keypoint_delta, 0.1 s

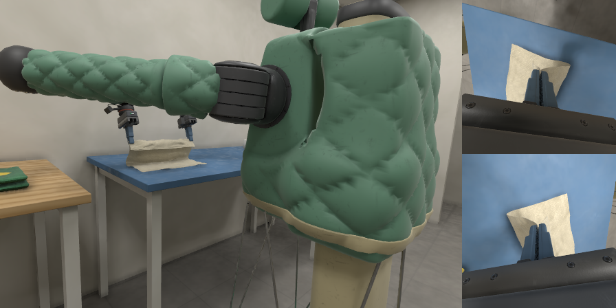R -207 124 1352, 24 94 -24, 65 -34 -68, 2. L -430 123 1126, 23 94 -25, -65 34 68, 2. Base. Camera 1040, 1 14 99, 100 -4 0

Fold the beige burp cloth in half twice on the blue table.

R514507486497501502503498496 L514507485497502503503499497 B500500500
